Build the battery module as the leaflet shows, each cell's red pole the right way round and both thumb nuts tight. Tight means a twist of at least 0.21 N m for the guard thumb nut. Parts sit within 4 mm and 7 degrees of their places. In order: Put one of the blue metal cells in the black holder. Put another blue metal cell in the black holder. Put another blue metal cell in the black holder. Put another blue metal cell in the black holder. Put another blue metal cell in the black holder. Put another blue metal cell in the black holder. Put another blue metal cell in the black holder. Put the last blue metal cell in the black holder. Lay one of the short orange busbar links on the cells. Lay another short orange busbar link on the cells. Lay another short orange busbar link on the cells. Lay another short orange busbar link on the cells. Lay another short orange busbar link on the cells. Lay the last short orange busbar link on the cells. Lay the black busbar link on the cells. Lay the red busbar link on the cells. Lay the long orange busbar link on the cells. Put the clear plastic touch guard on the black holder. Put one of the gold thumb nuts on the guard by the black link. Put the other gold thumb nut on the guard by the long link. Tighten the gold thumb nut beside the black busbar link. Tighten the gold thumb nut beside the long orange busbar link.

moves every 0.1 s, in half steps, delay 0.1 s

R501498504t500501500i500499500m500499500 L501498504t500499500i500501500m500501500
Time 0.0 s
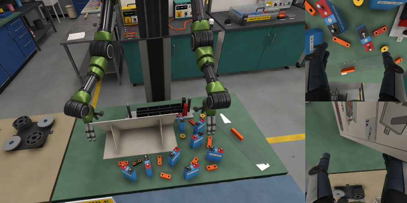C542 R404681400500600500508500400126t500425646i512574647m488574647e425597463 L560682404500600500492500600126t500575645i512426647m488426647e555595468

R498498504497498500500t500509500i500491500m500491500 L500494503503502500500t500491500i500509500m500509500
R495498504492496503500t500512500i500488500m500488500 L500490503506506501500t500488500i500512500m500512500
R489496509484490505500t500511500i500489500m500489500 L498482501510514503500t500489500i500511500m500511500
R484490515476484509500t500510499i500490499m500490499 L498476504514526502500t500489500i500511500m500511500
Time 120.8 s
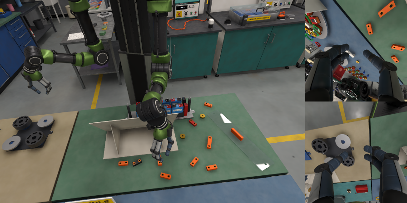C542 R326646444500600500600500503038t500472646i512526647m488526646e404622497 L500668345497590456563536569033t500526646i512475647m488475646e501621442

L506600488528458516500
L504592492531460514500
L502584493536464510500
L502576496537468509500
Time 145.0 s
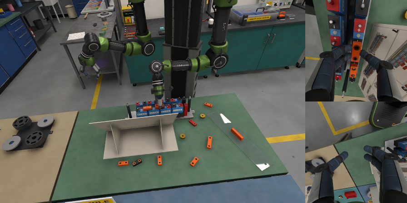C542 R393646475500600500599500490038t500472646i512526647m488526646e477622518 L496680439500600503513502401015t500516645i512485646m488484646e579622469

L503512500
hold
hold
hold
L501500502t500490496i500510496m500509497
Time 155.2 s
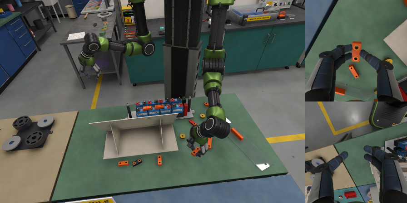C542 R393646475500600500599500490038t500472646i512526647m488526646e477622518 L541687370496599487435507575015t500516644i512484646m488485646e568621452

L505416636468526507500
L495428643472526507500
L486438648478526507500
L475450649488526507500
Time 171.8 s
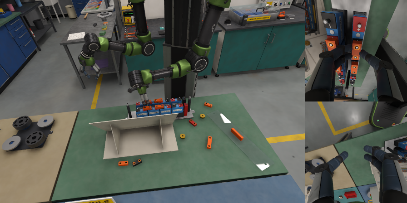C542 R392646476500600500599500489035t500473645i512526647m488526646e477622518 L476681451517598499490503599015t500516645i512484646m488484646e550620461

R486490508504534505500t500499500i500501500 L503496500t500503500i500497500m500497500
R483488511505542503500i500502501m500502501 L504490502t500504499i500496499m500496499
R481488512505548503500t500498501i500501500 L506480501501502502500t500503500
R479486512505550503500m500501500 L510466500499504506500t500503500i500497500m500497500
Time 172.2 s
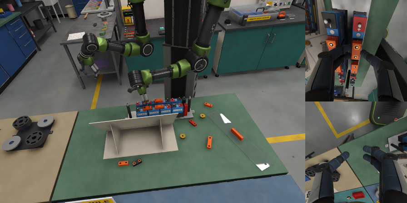C542 R390645477499600502596502472034t500474645i512525647m488525647e473623515 L476681451517598499490503599022t500520644i512481646m488480646e550620461

R479486512507550505500 L516456495498508514500
R479486512503550508500 L527456489496516524500t500502501
R481486512501550512500 L538460483495522532500
R481486512498550517500 L548468480491526537500i500499500
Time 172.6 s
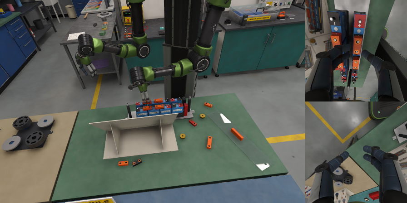C542 R386643478497600505585505448034t500474646i512525646m488525647e468623512 L478675450510600498495503600027t500523645i512479646m488478646e556622463

R483488514496550521500 L554474478488528540500t500501500m500499500
R481488512494548522500 L557478478484530541500
R480488513493548521500 L557482476481532540500
R480488513492548522500 L563482473477534536500
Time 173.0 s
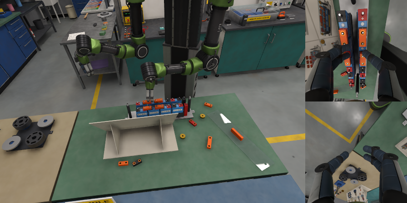C542 R383642480488599504568512427034t500474646i512525646m488525647e466623510 L485671446488599492508509599029t500524645i512478646m488478646e571623468

R480488513490548520500 L566482471473536531500
R481488512489546521500 L571480467470536523500
R481488512487546523500 L575480466466538519500
R481488512486544524500 L578480464464538513500
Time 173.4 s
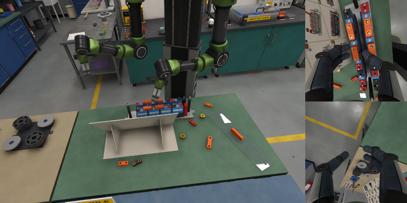C542 R379640482478598503546513412034t500474646i512525646m488525647e465623509 L494668441469594483524525594029t500524645i512478646m488478646e584621475

R483488514484542525500 L580480463462538510500
R483488514483540526500 L580480463461538502500
R485488514479540529500 L580482463459536496500
R484490512478538530500 L578482464460536488500
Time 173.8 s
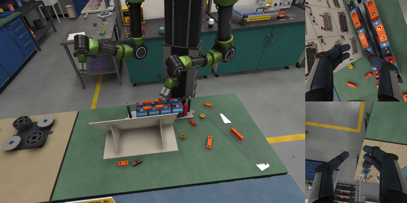C542 R376638483466594502524510403034t500474646i512525646m488525647e465623510 L506665435460588473540543581029t500524645i512478646m488478646e594618483

R486492511476536531500 L579482461461534482500
R486492511476534531500 L579480461463534478500
R486492511476534531500 L579480461465532474500
R484490512473534531500 L579482461467530470500
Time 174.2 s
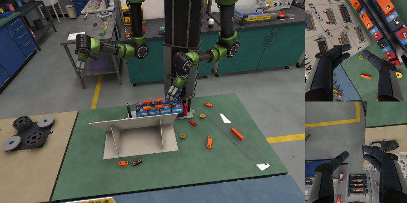C542 R373637485451587499504501400034t500474646i512525646m488525647e468623512 L517662428461584463557554562029t500524645i512478646m488478646e599615489

R483490511473536527500 L576482461467530468500
R483490511470536526500 L576482461467530465500
R481490512469536525500 L576482461469530463500
R481492512467534523500 L574482462472530461500
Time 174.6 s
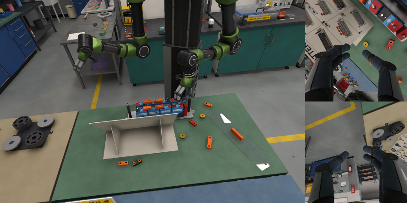C542 R370635486438579497486485402034t500474646i512525646m488525647e470623513 L529659422468583455575552542029t500524645i512478646m488478646e603613492

R481490512467532523500 L572484462478528459500
R481490512466532522500 L572484462484528457500
R480490513465534517500 L569484461493528455500
R480490513464534516500 L569482461500528454500
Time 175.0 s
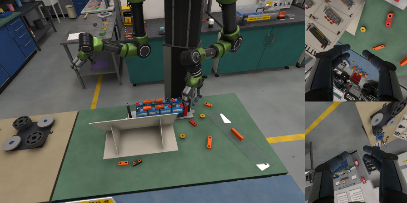C542 R367634488428570496473466410034t500474646i512525646m488525647e471623514 L540657416477583450589538523029t500524645i512478646m488478646e603612495

R479490512463534511500 L566484461508528455500
R479490512463532511500 L564484462515528458500
R479490512465530510500 L563484463522528460500
R483492511472524509500 L564484465526530465500
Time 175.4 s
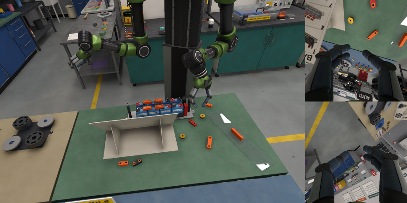C542 R364632490423564496461448424034t500474646i512525646m488525647e470623513 L551655410490589456598516509029t500524645i512478646m488478646e595615496

R489492509478518507500 L567484463528532468500
R494494505487510505500 L570484460528536471500
L575484456527538473500
L581484457526542477500
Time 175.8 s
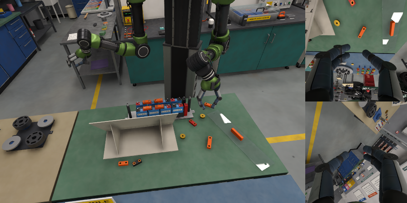C542 R361631491420560496456438435034t500474646i512525646m488525647e470623513 L561652404498595470600499493029t500524645i512478646m488478646e585617495

L584482455525544480500
L584480455525546486500
L585480453524548489500
L585480453525548493500
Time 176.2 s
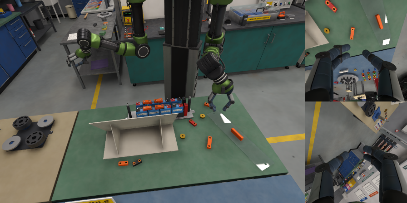C542 R361631491420560496456438435034t500474646i512525646m488525647e470623513 L573650398502599484595493470029t500524645i512478646m488478646e576619491

L588482454525550496500
L587482455520548500500
L585482456517546502500
L571484464511538501500
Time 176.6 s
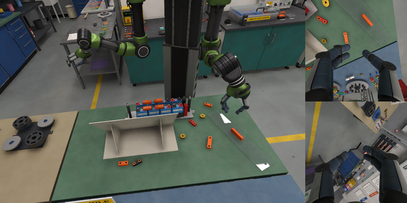C542 R361631491420560496456438435034t500474646i512525646m488525647e470623513 L585647391501600496584497446029t500524645i512478646m488478646e569622482

L555488472506530501500
L534492486
L518496494500510500500
hold
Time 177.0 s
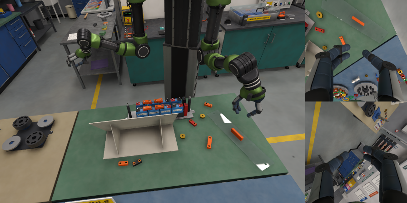C542 R361631491420560496456438435034t500474646i512525646m488525647e470623513 L594646386500600500575500434029t500524645i512478646m488478646e568622477

hold
hold
hold
B500500502
B500500509
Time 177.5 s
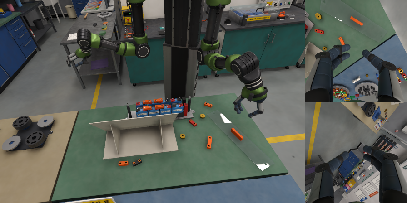C542 R361631491420560496456438435034t500474646i512525646m488525647e470623513 L594646386500600500574500433029t500524645i512478646m488478646e568622477

B500500520
B501500531
B501501542
B501501551
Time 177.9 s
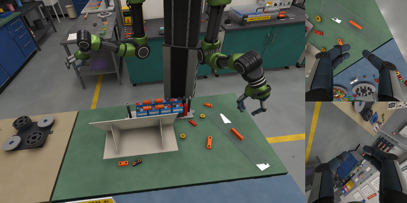C542 R363631480421560491461438433034t500474646i512525646m488525647e470623508 L602646391500600500578500438029t500524645i512478646m488478646e571622480

L501500502 B501501560
B502500567
B502501574
B501501579
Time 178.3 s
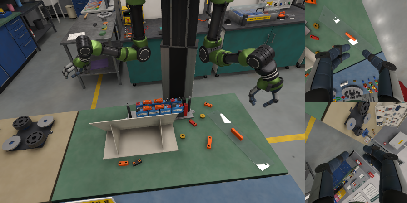C542 R370631451423560477473438427034t500474646i512525646m488525647e471623496 L621646405500600500588500453029t500524645i512478646m488478646e575622488

B501501582
B502501584
B502501585
B502501585
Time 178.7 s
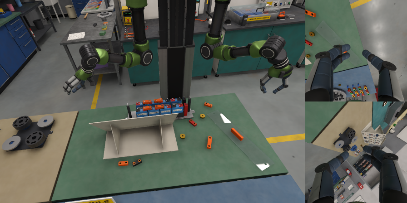C542 R388631415431560460491438422034t500474646i512525646m488525647e475623482 L643646429500600500597500475029t500524645i512478646m488478646e579622499

B501501582
B502501578
B501501573
B501501567
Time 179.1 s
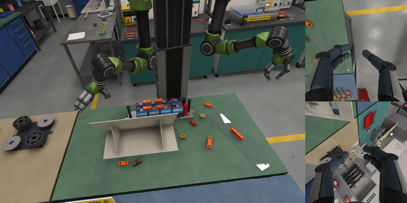C542 R414631384442560445509438422034t500474646i512525646m488525647e483623471 L658646456500600500600500497029t500524645i512478646m488478646e580622510

R500500503 B501501559
B501500549
B501500540
B501500530
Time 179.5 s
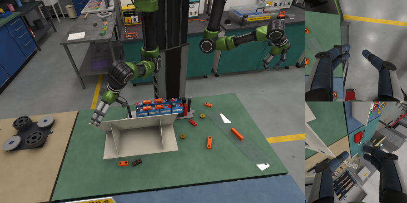C542 R435631368451560437521438425034t500474646i512525646m488525647e489623464 L665646477500600500599500513029t500524645i512478646m488478646e579622517

B501500519
B500500508
hold
hold
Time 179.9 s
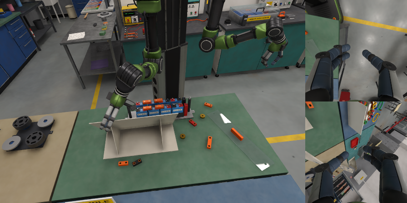C542 R442631363454560434525438426034t500474646i512525646m488525647e490623463 L666646484500600500598500518029t500524645i512478646m488478646e579622519

R493508491503500498500
R487520477508500494500
R474544454514500489500
R466566438520500484500
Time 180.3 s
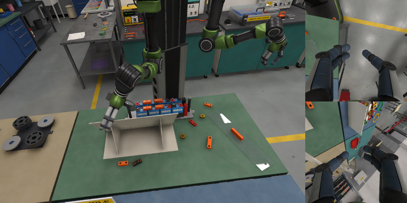C542 R441633361455562436524439425034t500474646i512525646m488525647e489623459 L666646484500600500598500518029t500524645i512478646m488478646e579622519

R463590430528498481500
R465608433533498477500
R476624450536498474500
R488632469537498473500
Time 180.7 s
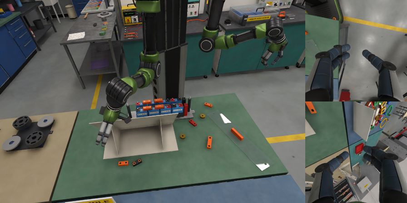C542 R436647351462575445518448417034t500474646i512525646m488525647e484621444 L666646483500600500598500518029t500524645i512478646m488478646e579622519

R503634495537498473500
R517634515536498472500
R528632536535498473500
R537626550535498473500
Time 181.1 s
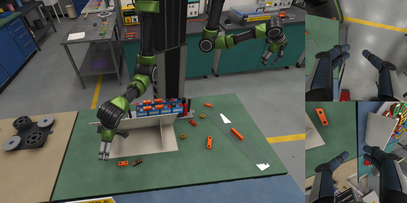C542 R436668349475588461513463408034t500474646i512525646m488525647e481619436 L666646484500600500598500518029t500524645i512478646m488478646e579622519

R540620558535498473500
R539608556537500473500
R530594545539500475500
R522580534541500475500
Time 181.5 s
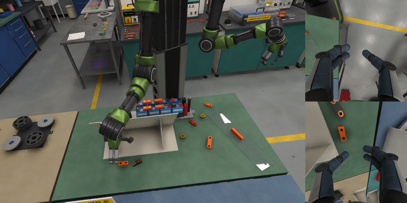C542 R442687358488597478509479403034t500474646i512525646m488525647e479617432 L666646484500600500598500518029t500524645i512478646m488478646e579622519

R512562519537500479500
R506548511530500484500
R502532506
R501520504
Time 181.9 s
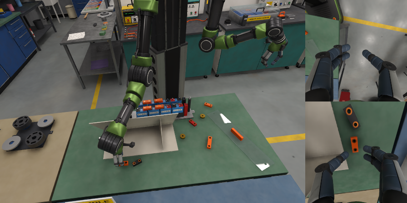C542 R444697361499600497508497400034t500474646i512525646m488525647e475612421 L666646483500600500598500518029t500524645i512478646m488478646e579622519

R501508504504500499500
hold
hold
hold
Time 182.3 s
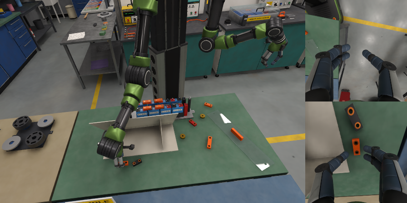C542 R445699361500600500508500400034t500474646i512525646m488525647e474611419 L666646484500600500598500518029t500524645i512478646m488478646e579622519

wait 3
R501498502
hold
hold
R503510500
R504522502t500504500i500496500m500496500
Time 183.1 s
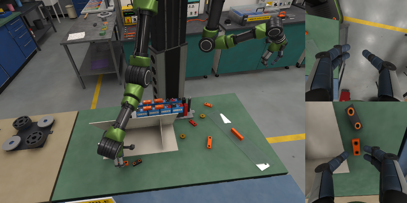C542 R445699361500600500508500400034t500474646i512525646m488525647e474611419 L666646484500600500598500518029t500524645i512478646m488478646e579622519

R504538502499498498500t500505500m500495500
R504546502t500505500i500496500m500495500
R503542500t500505500i500496500m500495500
R501532502t500505500i500496500m500495500
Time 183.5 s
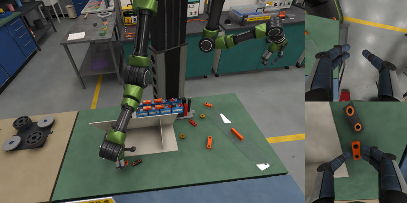C542 R445706361500600500509500400024t500479646i512520646m488520647e473608415 L666646484500600500598500518029t500524645i512478646m488478646e579622519

R501518502500500500500t500505500i500496500m500495500
Rt500505500i500496500m500495500
Rt500501500i500495500m500499500
Rt500504498i500498499m500497499
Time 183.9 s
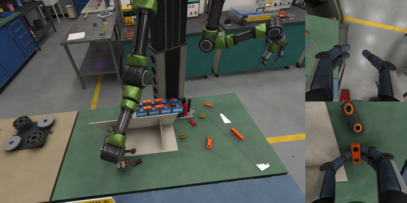C542 R445708361500600500509500400017t500483646i512517647m488517647e472607413 L666646484500600500598500518029t500524645i512478646m488478646e579622519

Rt500510496i500494498m500492497
Rt500516493i500490496m500488495
R501498502t500516493i500489495m500488495
R500490500i500488496m500487496
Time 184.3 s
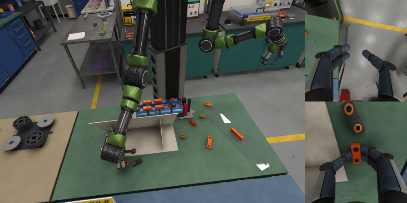C542 R445708361500600500509500400015t500484645i512517646m488516646e472607413 L666646484500600500598500518029t500524645i512478646m488478646e579622519

R502478496500496500500
R505454491498488501500t500514494m500487495
R512434483498478501500
R517422479497466502500
